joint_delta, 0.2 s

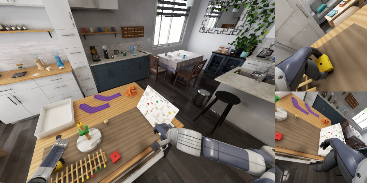R joints 58 66 -98 136 35 -83 60, 364 -121 1192, 0 0 -100, 97 26 0, 70, tips 15 5 125, 24 90 126, 6 89 125, -10 40 66, -22 39 60. L joints 80 37 -81 55 4 -81 117, 313 567 901, 0 0 -100, 58 -82 0, 55, tips 15 -11 124, 24 -80 125, 6 -80 125, -10 -40 66, -21 -39 59. Torso joints 831. Base. Head 0 37. Camera 120 1 1707, 79 0 -61, 0 -100 0

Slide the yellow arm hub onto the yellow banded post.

R501500500501500500500499t500501500i500500499m500500500r500500500l501500500 L513502500526498481490482t501482498i499508499m500509498r500500497l500500497 B500500500
